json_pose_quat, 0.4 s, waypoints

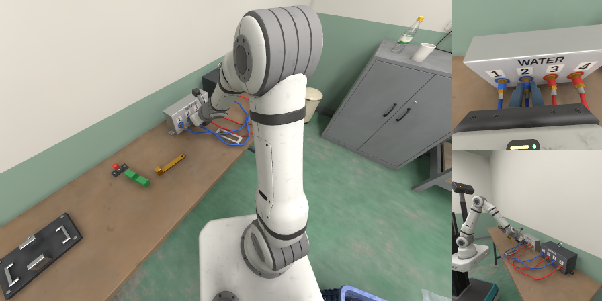R 601 219 49, 53 51 -67, 70 -72 0, 16. Base. Camera -4 139 561, 61 -8 -79, -13 -99 0
{"arm": {"position": [0.601, 0.219, 0.049], "rotation": [0.150, -0.847, -0.344, -0.376], "gripper": 0.016}, "base": [0.000, 0.000, 0.000]}

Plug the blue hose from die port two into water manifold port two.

{"arm": {"position": [0.614, 0.232, 0.049], "rotation": [0.151, -0.846, -0.345, -0.377], "gripper": 0.000}}
